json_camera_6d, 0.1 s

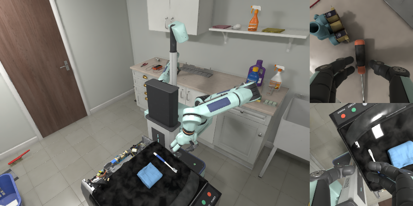R 160 282 988, -5 78 62, -96 14 -26, 31, tips 0 -28 159, 15 26 160, -15 25 160. L 272 -399 2339, 7 70 71, 99 -12 3, 40, tips 0 32 177, 15 -30 178, -15 -30 178. Camera 1869, -6 -84 -54
{"right": {"position": [0.160, 0.282, 0.988], "rotation": [0.289, 0.610, -0.738, -0.956, 0.140, -0.259], "gripper": 0.031, "thumb": [0.000, -0.028, 0.159], "index": [0.015, 0.026, 0.160], "middle": [-0.015, 0.025, 0.160]}, "left": {"position": [0.272, -0.399, 2.339], "rotation": [-0.105, -0.702, 0.704, 0.992, -0.120, 0.028], "gripper": 0.040, "thumb": [0.000, 0.032, 0.177], "index": [0.015, -0.030, 0.178], "middle": [-0.015, -0.030, 0.178]}}

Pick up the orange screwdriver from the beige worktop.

{"right": {"position": [0.160, 0.282, 0.988], "rotation": [0.289, 0.610, -0.737, -0.956, 0.140, -0.259], "gripper": 0.030, "thumb": [0.000, -0.027, 0.159], "index": [0.015, 0.026, 0.160], "middle": [-0.015, 0.025, 0.160]}, "left": {"position": [0.273, -0.396, 2.345], "rotation": [-0.103, -0.720, 0.686, 0.993, -0.111, 0.033], "gripper": 0.040, "thumb": [0.000, 0.032, 0.176], "index": [0.015, -0.030, 0.177], "middle": [-0.015, -0.030, 0.178]}}
